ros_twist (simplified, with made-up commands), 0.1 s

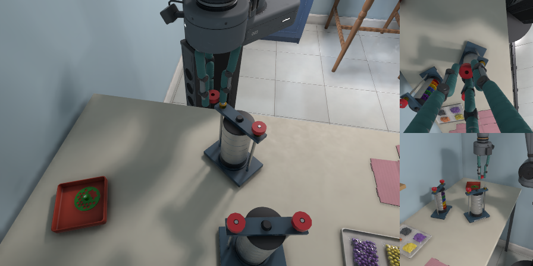R 356 -318 269, 1 -2 -100, -96 29 -1, 29. Base. Camera 668 -539 657, -50 30 -81, 54 84 -2

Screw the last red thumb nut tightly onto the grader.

twist: {linear: {x: -0.034, y: 0.105, z: 0.077}, angular: {x: -0.02, y: -0.03, z: 1.24}}
gripper: {position: 0.020}
cmd_vel: {linear: {x: 0.000, y: 0.000}, angular: {z: 0.00}}
